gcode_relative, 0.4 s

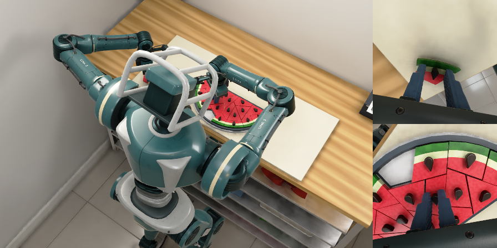R 423 60 49, -1 1 -100, 53 85 0, 11. L 364 363 41, 0 -2 -100, -70 -71 1, 30. Base. Camera -519 -471 1521, 44 32 -84, 58 -81 0

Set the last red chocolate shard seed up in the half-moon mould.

T1 G91 G1 X0.0 Y0.0 Z0.0 A0.0 B0.0 C0.0 S26.2
T2 G91 G1 X0.0 Y0.0 Z0.0 A0.0 B0.0 C0.0 S8.2
